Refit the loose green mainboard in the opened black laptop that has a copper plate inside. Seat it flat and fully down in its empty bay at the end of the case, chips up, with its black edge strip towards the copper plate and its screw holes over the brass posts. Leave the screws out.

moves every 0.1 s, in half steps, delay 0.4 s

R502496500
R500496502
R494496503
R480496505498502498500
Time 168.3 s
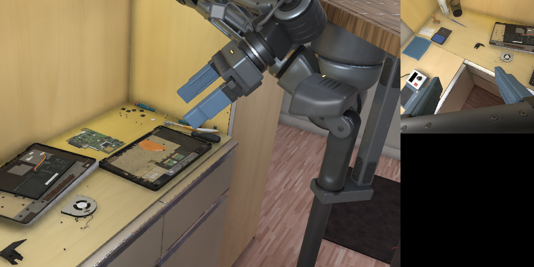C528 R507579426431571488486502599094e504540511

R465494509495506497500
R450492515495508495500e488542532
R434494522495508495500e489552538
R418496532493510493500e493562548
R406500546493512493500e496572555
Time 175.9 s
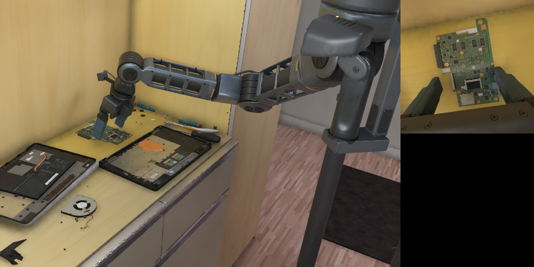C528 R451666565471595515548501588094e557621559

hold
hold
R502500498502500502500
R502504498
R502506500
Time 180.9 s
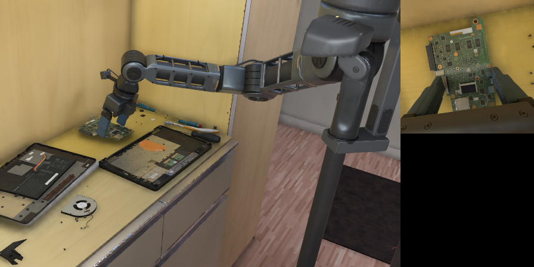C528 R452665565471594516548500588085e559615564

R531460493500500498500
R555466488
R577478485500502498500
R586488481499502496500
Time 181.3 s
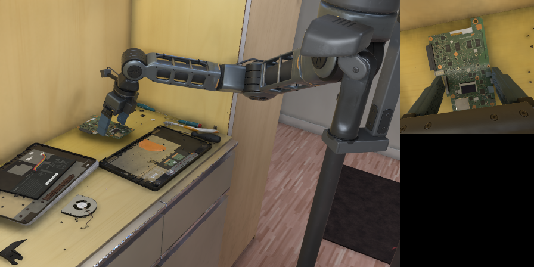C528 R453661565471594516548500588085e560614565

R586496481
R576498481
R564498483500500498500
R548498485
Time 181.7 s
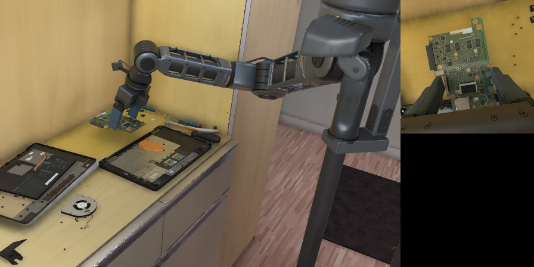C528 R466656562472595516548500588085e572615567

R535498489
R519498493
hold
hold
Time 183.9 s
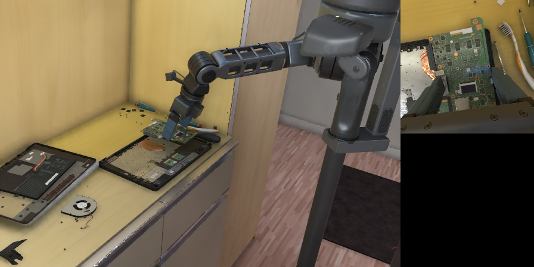C528 R503660560474595517549498587085e604587578

hold
hold
R500504500
R500512500
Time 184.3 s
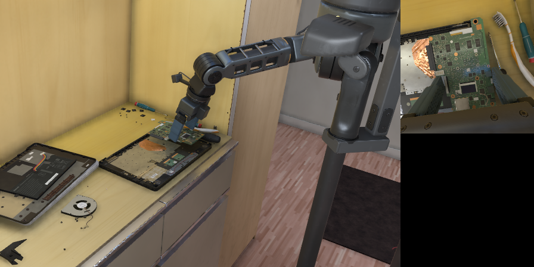C528 R506660560475595517550498587085e605585578

R500514500
R502512500
R502508500
hold
R502498500
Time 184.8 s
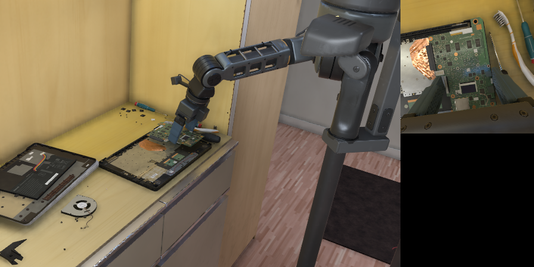C528 R506663561475595517550498587085e604587578

R502498500
R502500500
hold
R502498498
R502498498
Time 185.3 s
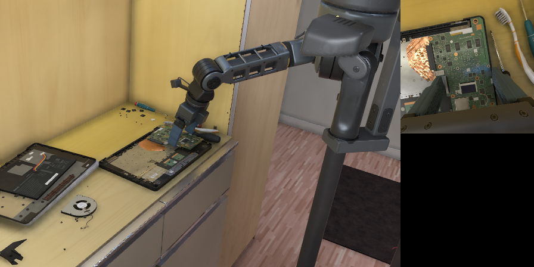C528 R506664561474595517550498587085e604588578

R502500498
R504500499
R504500499
R502500500
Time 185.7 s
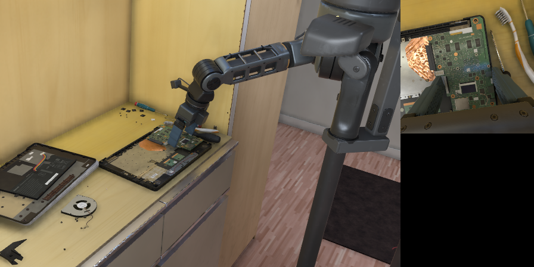C528 R506665561475595517550498587085e604588578

hold
hold
hold
hold
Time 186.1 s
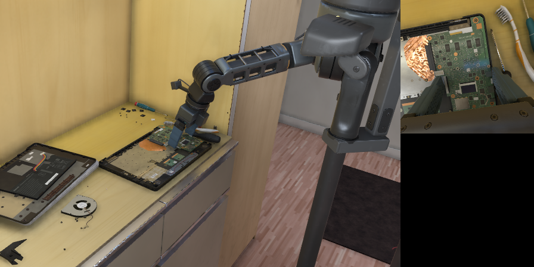C528 R506666561475595517550498587085e604589578

hold
R500498500
hold
hold
R502498500500498500510
R502498500500498500506
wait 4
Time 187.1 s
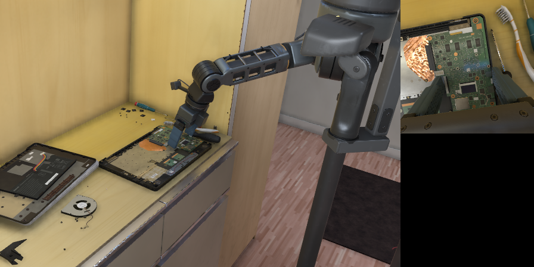C528 R506666561475595517550498587085e604588578

R500494500
R502484500
R504468497500500500503
R506452497
R507440493
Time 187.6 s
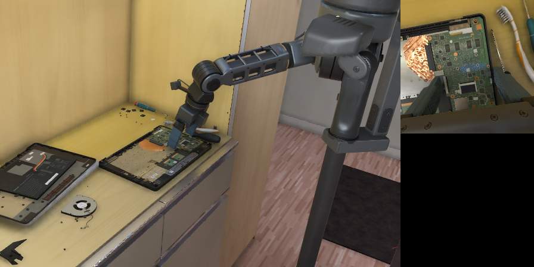C528 R506666561475595517549498587091e604588578

R512428488
R516434486
R516450486
R513472490
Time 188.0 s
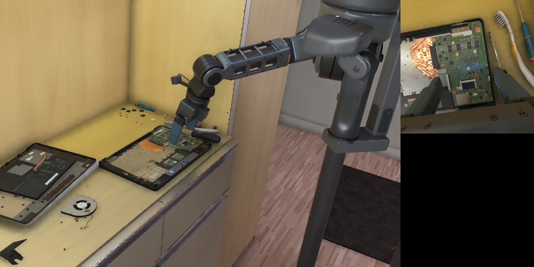C528 R506658560475595517549498587091e605582579

R505486495
hold
hold
hold
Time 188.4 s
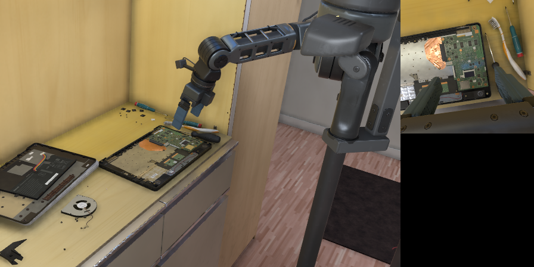C528 R509646557475595517549497587094e607576580

hold
hold
hold
hold
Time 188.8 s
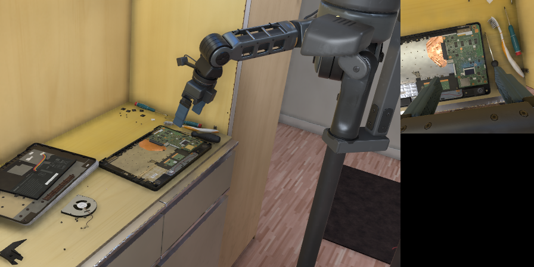C528 R509646557475595517549498587094e607575580

hold
hold
hold
hold
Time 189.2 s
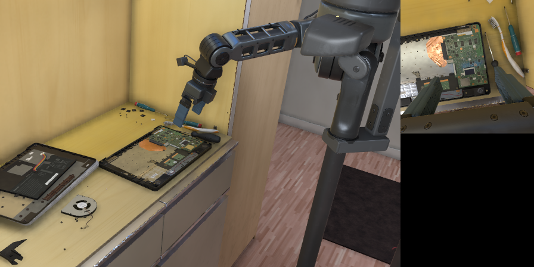C528 R509646557475595517549498587094e607575580

hold
hold
hold
hold
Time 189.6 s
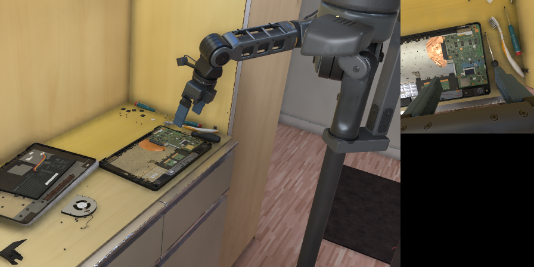C528 R509646557475595517549498587094e607575580

done
